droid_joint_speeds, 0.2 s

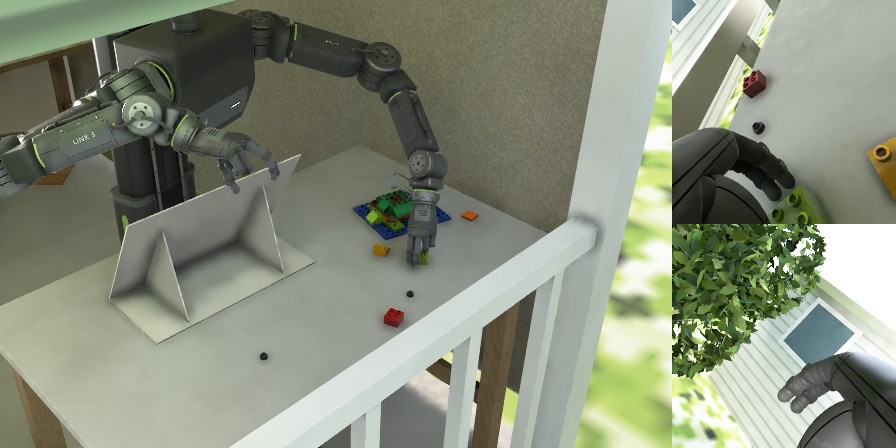R joints 127 98 -103 128 79 -48 23, 468 -342 414, 48 13 -87, 84 22 50, 69, tips 13 -1 104, 20 80 105, 5 80 105, -8 34 55, -18 33 50. L joints 74 35 -107 72 118 -32 -52, 561 120 20, 0 0 -100, -36 93 0, 46, tips 13 -10 104, 20 -69 105, 5 -68 105, -9 -34 55, -18 -33 50. Torso joints 762. Base. Camera 1177 -1262 1077, -43 72 -55, 86 51 0

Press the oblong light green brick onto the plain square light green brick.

[0.00, 0.00, 0.00, 0.00, 0.00, 0.00, 0.00, 0.15, 0.000, 0.000, 0.000, 0.000, 0.000, 0.000, 0.000, 0.000, 0.000, 0.000, 0.000, 0.000, 0.000, 0.000, 0.000, 0.00, 0.00, 0.00, -0.01, 0.00, 0.00, 0.00, 0.44, -0.001, -0.006, 0.000, -0.004, 0.006, 0.000, 0.000, 0.009, 0.000, 0.000, 0.000, 0.000, 0.000, 0.000, 0.000, 0.000, 0.000, 0.000, 0.00]
